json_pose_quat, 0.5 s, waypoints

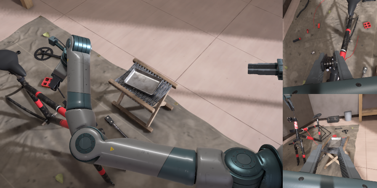R 649 -87 587, 33 91 -26, 85 -41 -33, 45. L 561 807 711, 13 53 -84, 92 -39 -10, 28. Camera -166 537 1596, 58 -7 -81, -11 -99 1
{"right": {"position": [0.649, -0.087, 0.587], "rotation": [0.430, -0.719, -0.334, -0.432], "gripper": 0.045}, "left": {"position": [0.561, 0.807, 0.711], "rotation": [0.193, -0.807, -0.518, -0.207], "gripper": 0.028}}

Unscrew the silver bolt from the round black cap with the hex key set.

{"right": {"position": [0.649, -0.087, 0.586]}, "left": {"position": [0.558, 0.813, 0.713], "rotation": [0.020, -0.918, -0.267, -0.292], "gripper": 0.000}}
